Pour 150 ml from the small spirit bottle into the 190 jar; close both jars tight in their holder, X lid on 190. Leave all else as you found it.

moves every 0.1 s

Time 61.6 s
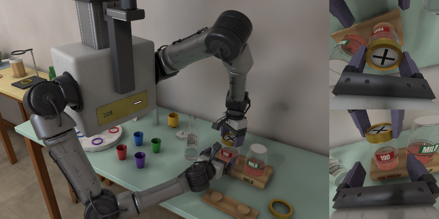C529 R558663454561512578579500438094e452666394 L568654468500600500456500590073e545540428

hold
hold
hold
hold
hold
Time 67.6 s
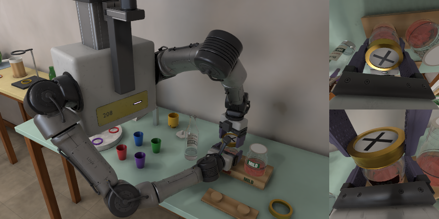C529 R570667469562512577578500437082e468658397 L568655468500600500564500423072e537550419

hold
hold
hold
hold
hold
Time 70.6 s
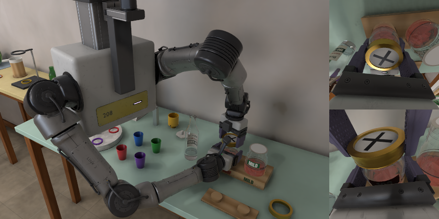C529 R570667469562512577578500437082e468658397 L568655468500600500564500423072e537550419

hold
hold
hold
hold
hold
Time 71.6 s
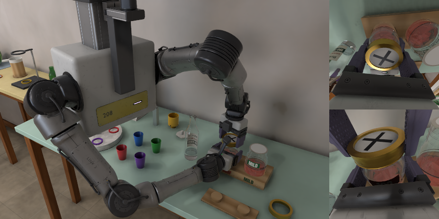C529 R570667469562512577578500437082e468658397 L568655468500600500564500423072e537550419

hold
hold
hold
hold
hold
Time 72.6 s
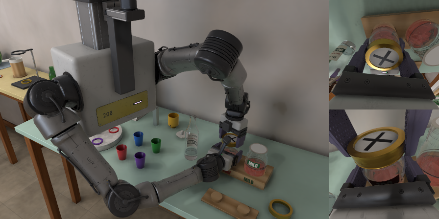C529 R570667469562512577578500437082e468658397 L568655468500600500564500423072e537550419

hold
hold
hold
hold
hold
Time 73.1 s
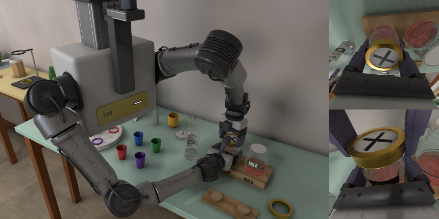C529 R570667469562512577578500437082e468658397 L568655468500600500564500423072e537550419

hold
hold
hold
hold
hold
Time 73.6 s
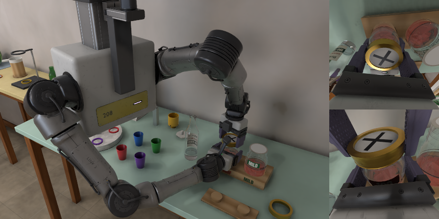C529 R570667469562512577578500437082e468658397 L568655468500600500564500423072e537550419

hold
hold
hold
hold
hold
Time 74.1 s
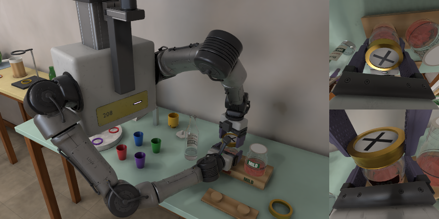C529 R570667469562512577578500437082e468658397 L568655468500600500564500423072e537550419

hold
hold
hold
hold
hold
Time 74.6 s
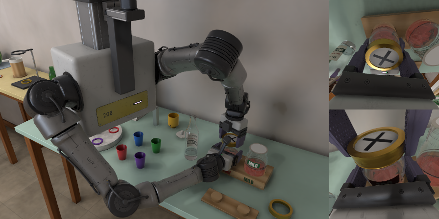C529 R570667469562512577578500437082e468658397 L568655468500600500564500423072e537550419

hold
hold
hold
hold
hold
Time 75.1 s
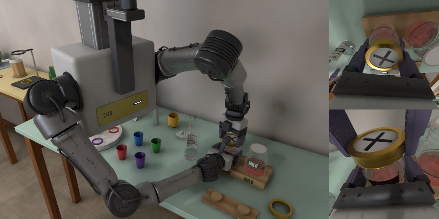C529 R570667469562512577578500437082e468658397 L568655468500600500564500423072e537550419

hold
hold
hold
hold
hold
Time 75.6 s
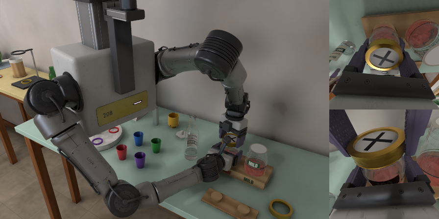C529 R570667469562512577578500437082e468658397 L568655468500600500564500423072e537550419

hold
hold
hold
hold
hold
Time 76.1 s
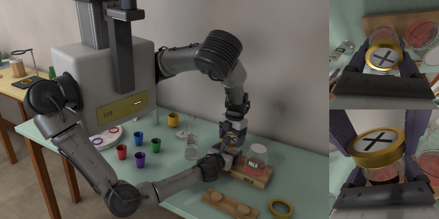C529 R570667469562512577578500437082e468658397 L568655468500600500564500423072e537550419

hold
R500500500500500500512 L500500500500501500514
hold
hold
hold
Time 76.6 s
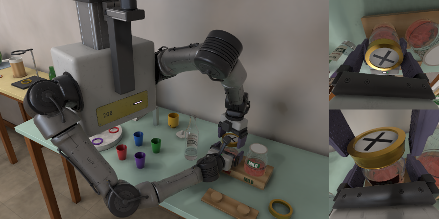C529 R570667469562512577578500437094e468658397 L568655468500600500563500423087e537550419

hold
hold
R496499495 L501494501500500500504
R487497484 L504481502
R479494471 L512470500500501500500e494472511
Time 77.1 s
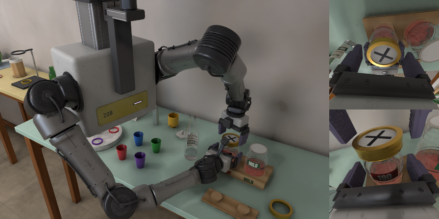C529 R566666465562512577578500437094e466659394 L569649468500600500563500422090e536547420

R475492462500501500500 L525466497500502500500
R481491458500502500500 L536468491500503500500
R499492456500503499500 L539474479500503500500
R518494457500503499500 L537482468500503500500
R533496462500503499500 L534492460500504500500
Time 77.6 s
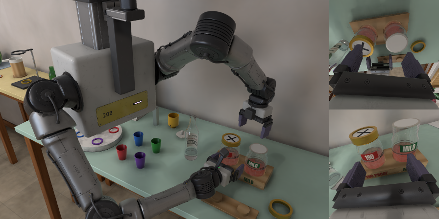C529 R565662443566512574575499434094e457658380 L587636458500600500559500419090e534539423

R538498474501504499500 L530501456500504500500
R536501490501504499500 L526508453500504500500e499517490
R527503502 L521514453500504500500e501519491
R514502504 L517521453500504499500e502523490
L513527454500503499500
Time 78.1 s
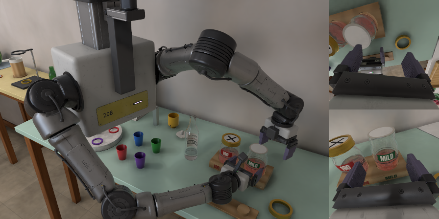C529 R579663439569510572572499431094e467655387 L599643434500600501553501415090e533549418

R499500499 L509531455499503500500
L507535458499503500500
L505538460499503500500
L502540463499503500500
L499539468
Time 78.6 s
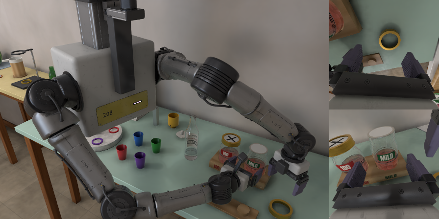C529 R579663439569510572572499431094e467655387 L602661413499600501548501412090e536566413

L498532477500501499500
L499517488
hold
L501500500499500500500
hold
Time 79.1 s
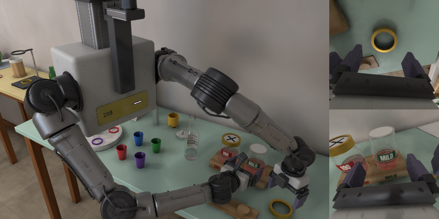C529 R579663439569510572572499431094e467655387 L602668408500600500548500412090e536573412

hold
hold
hold
hold
hold
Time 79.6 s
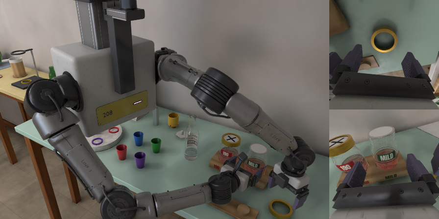C529 R579663439569510572572499431094e467655387 L601668408500600500548500412090e536573412

hold
hold
hold
hold
L500511500500500500494
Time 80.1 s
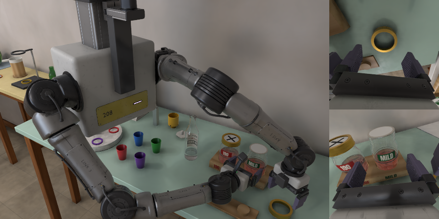C529 R579663439569510572572499431094e467655387 L602668408500600500548500412090e536573412

L500522501e508512502
L500530501
L500530501
L500528500
L500523500
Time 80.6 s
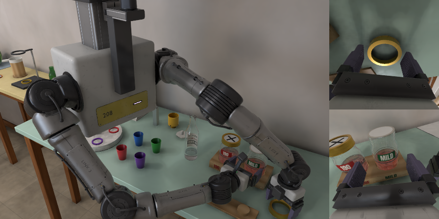C529 R579663439569510572572499431094e467655387 L602682408500600500548500412084e540582413

L500514500
hold
L500500499499501500500
L500499499500501500460
L500499500500500500460
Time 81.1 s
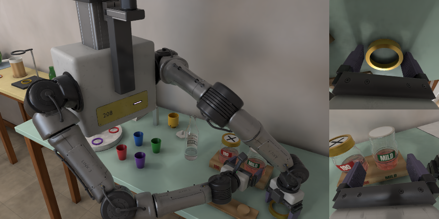C529 R579663439569510572572499431094e467655387 L602685408500600500547500412084e541584413

L500500500500500500460
L500500500500500500460
L500500500500500500490
L500500500500500500490
L500500500500500500490
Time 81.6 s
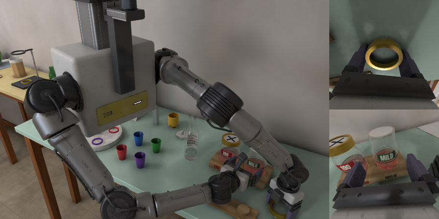C529 R579663439569510572572499431094e467655387 L602685408500600500547500412073e541584413

hold
hold
hold
hold
hold
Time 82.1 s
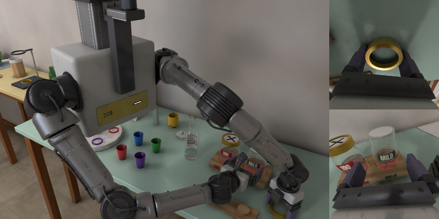C529 R579663439569510572572499431094e467655387 L602685408500600500547500412073e541584413

hold
hold
hold
hold
hold
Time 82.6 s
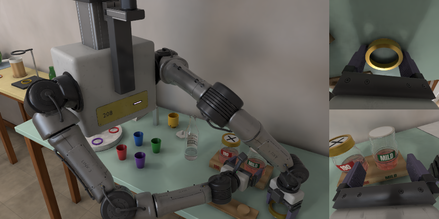C529 R579663439569510572572499431094e467655387 L602685408500600500547500412073e541584413

hold
hold
hold
hold
hold
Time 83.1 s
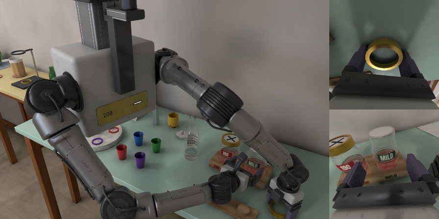C529 R579663439569510572572499431094e467655387 L602685408500600500547500412073e541584413

hold
hold
hold
hold
hold
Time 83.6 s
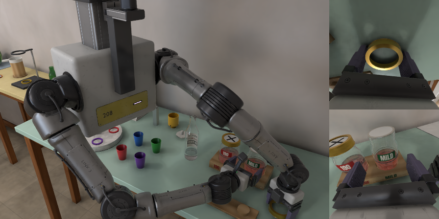C529 R579663439569510572572499431094e467655387 L602685408500600500547500412073e541584413

hold
hold
hold
hold
hold
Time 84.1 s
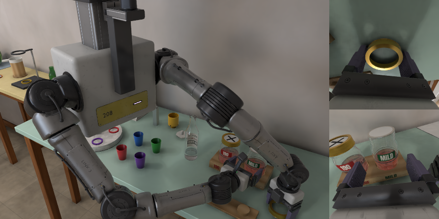C529 R579663439569510572572499431094e467655387 L602685408500600500547500412073e541584413

hold
hold
hold
hold
hold
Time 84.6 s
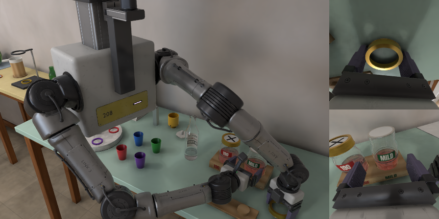C529 R579663439569510572572499431094e467655387 L602685408500600500547500412073e541584413

hold
hold
hold
hold
hold
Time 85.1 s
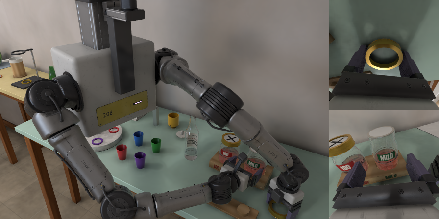C529 R579663439569510572572499431094e467655387 L602685408500600500547500412073e541584413

hold
hold
hold
hold
hold
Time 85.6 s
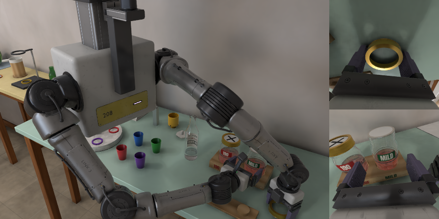C529 R579663439569510572572499431094e467655387 L602685408500600500547500412073e541584413

hold
hold
hold
hold
hold
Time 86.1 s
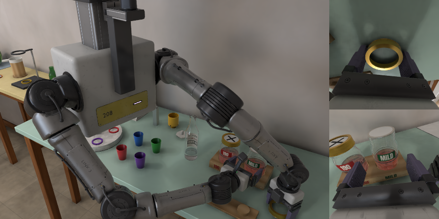C529 R579663439569510572572499431094e467655387 L602685408500600500547500412073e541584413

hold
hold
hold
hold
hold
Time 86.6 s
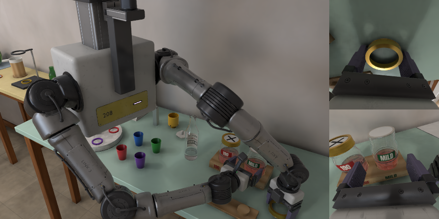C529 R579663439569510572572499431094e467655387 L602685408500600500547500412073e541584413

hold
hold
hold
hold
hold
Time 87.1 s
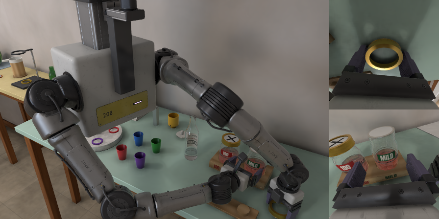C529 R579663439569510572572499431094e467655387 L602685408500600500547500412073e541584413

hold
hold
hold
hold
hold
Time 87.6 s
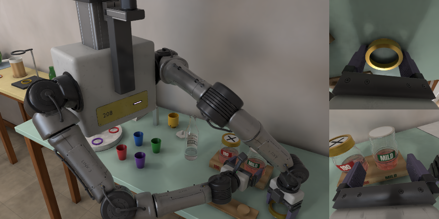C529 R579663439569510572572499431094e467655387 L602685408500600500547500412073e541584413

hold
hold
hold
hold
hold
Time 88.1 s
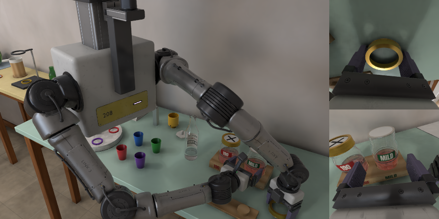C529 R579663439569510572572499431094e467655387 L602685408500600500547500412073e541584413

hold
hold
hold
hold
hold
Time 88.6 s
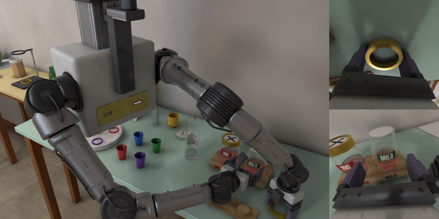C529 R579663439569510572572499431094e467655387 L602685408500600500547500412073e541584413

hold
hold
hold
hold
hold
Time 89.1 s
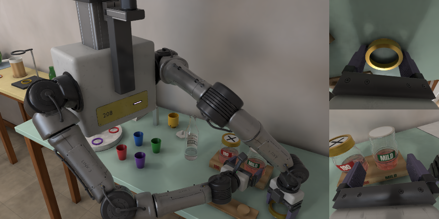C529 R579663439569510572572499431094e467655387 L602685408500600500547500412073e541584413

hold
hold
hold
hold
hold
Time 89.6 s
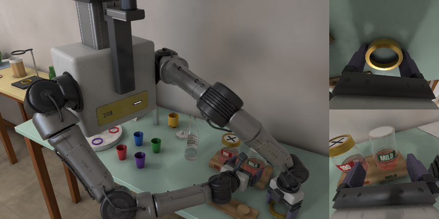C529 R579663439569510572572499431094e467655387 L602685408500600500547500412073e541584413

hold
hold
hold
hold
hold
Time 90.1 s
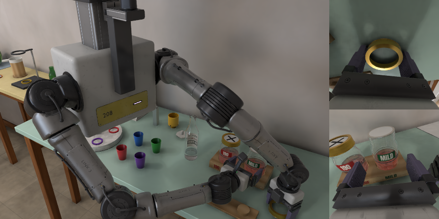C529 R579663439569510572572499431094e467655387 L602685408500600500547500412073e541584413

hold
hold
hold
hold
hold
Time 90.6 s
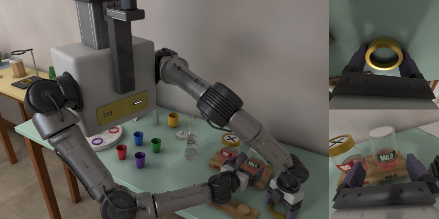C529 R579663439569510572572499431094e467655387 L602685408500600500547500412073e541584413

hold
L502487501500495500500
L505473502500488500500
L511460507500473500500
L513456513500459500500
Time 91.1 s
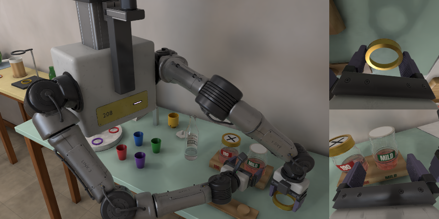C529 R579663439569510572572499431094e467655387 L605672410500600500569500428073e539579413

L512455521500451500500e498473502
L509458526500448500500e499474503
L505462531500448501500e498477503
L500466534501448501500e496480502
L496470535501448501500
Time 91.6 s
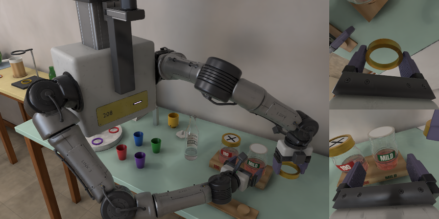C529 R579663439569510572572499431094e467655387 L607652425500600500599500513073e538566414

L494473536500448500500
L491476536500448500500
L488478535500448500500e495483503
L486480534501448500500e496479505
L484481533501449501500e497479506
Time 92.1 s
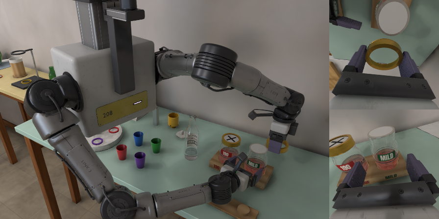C529 R579663439569510572572499431094e467655387 L601640444501600500547500588073e535557415

L483484528500453501500e496481505
L484487522500461500500e496483505
L491493512500477500500e497490503
L497498504e499497501
L500500500
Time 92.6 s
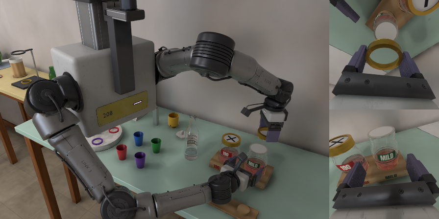C529 R579663439569510572572499431094e467655387 L596636451500600500503500600073e533550417

hold
hold
hold
hold
hold
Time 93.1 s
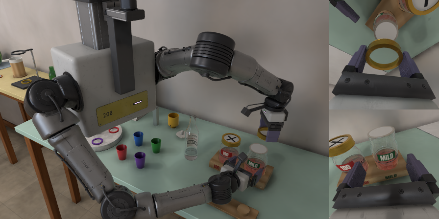C529 R579663439569510572572499431094e467655387 L596636451500600500504500600073e533550417

hold
hold
hold
hold
L492513501e500502499
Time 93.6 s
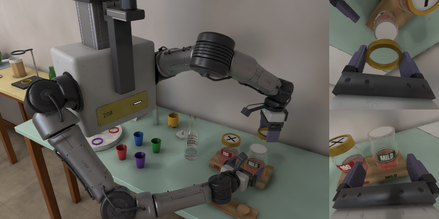C529 R579663439569510572572499431094e467655387 L596636451500600500504500600073e533550417

L484526502e501506498
L484531502e503510497
L490527501e504512497
L496521500e505512498
L499516500e505510499
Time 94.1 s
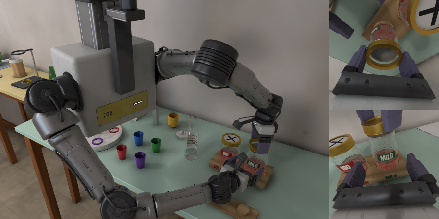C529 R579663439569510572572499431094e467655387 L591650452500600500504500600073e535555416

L500512500e504506499
L500511500
L501507500
hold
hold
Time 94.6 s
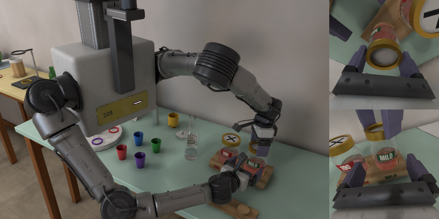C529 R579663439569510572572499431094e467655387 L590652452500600500504500600073e536557416

hold
hold
hold
hold
hold
